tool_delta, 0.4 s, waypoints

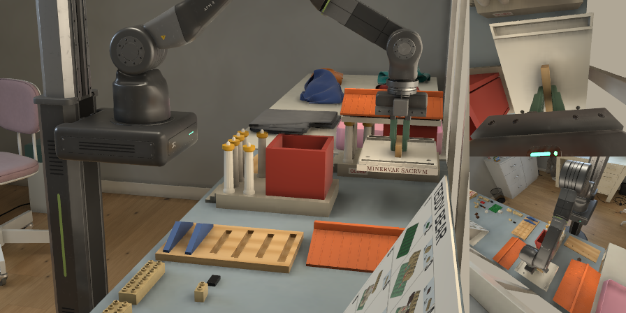R 372 383 1470, 0 100 0, 96 0 -26, 14. Base. Camera 521, 0 27 96, 100 1 0

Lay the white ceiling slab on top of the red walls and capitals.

R497485448500500506486
